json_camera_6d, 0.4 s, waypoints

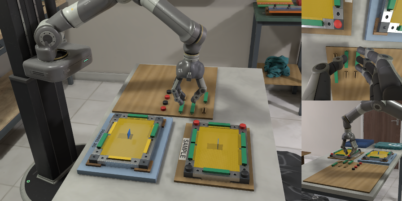R 157 -13 1372, -1 86 51, -98 -12 17, 25, tips 0 -25 176, 30 24 178, 0 23 178, -30 23 178. Camera 782, -5 -86 -50
{"arm": {"position": [0.157, -0.013, 1.372], "rotation": [-0.209, 0.498, -0.842, -0.978, -0.115, 0.174], "gripper": 0.025, "thumb": [0.000, -0.025, 0.176], "index": [0.030, 0.024, 0.178], "middle": [0.000, 0.023, 0.178], "ring": [-0.030, 0.023, 0.178]}}

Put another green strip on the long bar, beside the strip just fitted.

{"arm": {"position": [0.186, -0.003, 1.421], "rotation": [-0.209, 0.498, -0.842, -0.978, -0.116, 0.174], "gripper": 0.026, "thumb": [0.000, -0.025, 0.176], "index": [0.030, 0.023, 0.178], "middle": [0.000, 0.023, 0.178], "ring": [-0.030, 0.023, 0.178]}}
